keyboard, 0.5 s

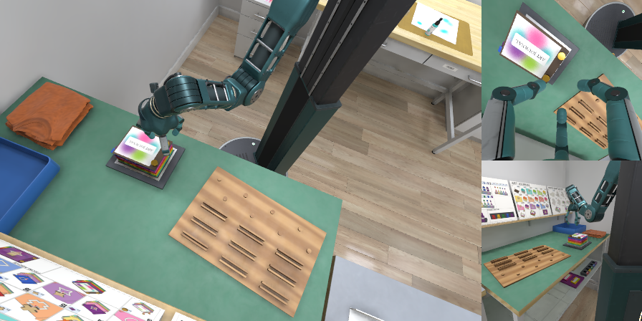R -128 654 375, -1 100 0, 97 1 -26, 59, tips 0 -38 152, 33 19 153, -33 19 152. Base. Camera 863, 14 89 44, 99 -15 0

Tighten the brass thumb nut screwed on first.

esc
